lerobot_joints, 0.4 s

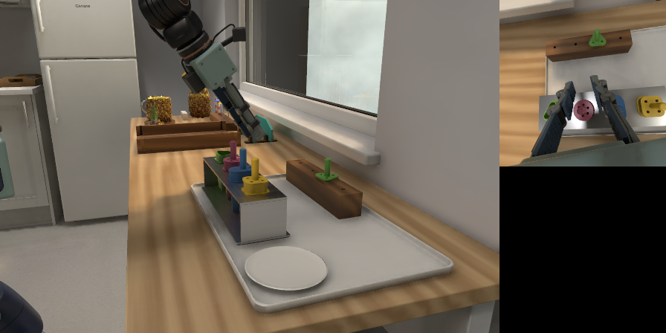R joints -22 21 -29 133 139 9 49, 529 -55 170, 57 -10 -82, -16 -99 1, 32. Torso joints 386. Camera 64 -686 323, 57 77 -29, 81 -59 -1
{"j1.pos": -22.0, "j2.pos": 20.6, "j3.pos": -29.3, "j4.pos": 133.4, "j5.pos": 138.8, "j6.pos": 8.8, "j7.pos": 49.1, "grip.pos": 23, "t1.pos": 385.5}

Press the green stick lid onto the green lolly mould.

{"j1.pos": 3.5, "j2.pos": 30.2, "j3.pos": -3.7, "j4.pos": 112.5, "j5.pos": 135.9, "j6.pos": -9.6, "j7.pos": 57.8, "grip.pos": 23, "t1.pos": 385.5}
